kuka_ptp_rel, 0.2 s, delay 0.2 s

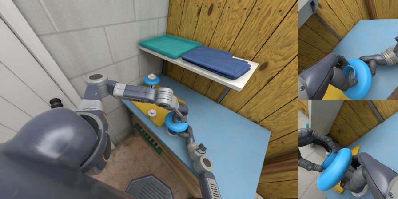R joints -79 -6 54 83 109 -22 -21, 466 72 72, 12 99 -9, 99 -12 1, 53, tips 16 12 124, 21 79 125, 4 80 125, -12 85 122, -27 79 109. L joints 44 82 -94 113 56 -61 45, 462 73 158, 0 0 -100, -86 51 0, 47, tips 25 -17 124, 20 -79 125, 1 -80 126, -13 -73 121, -28 -75 109. Torso joints 605. Base. Camera 101 44 648, 59 37 -72, 53 -85 0

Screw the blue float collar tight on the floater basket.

R: PTP_REL {A1 0.11, A2 -0.04, A3 -0.08, A4 -0.13, A5 0.37, A6 -0.08, A7 -0.37}
R: GRIP(38.0)
L: PTP_REL {A1 -0.06, A2 -0.03, A3 -0.04, A4 0.01, A5 -0.08, A6 -0.02, A7 0.09}
L: GRIP(33.6)
L: SET_ring({ring_x 0.0, ring_y -1.1, ring_z -0.1})
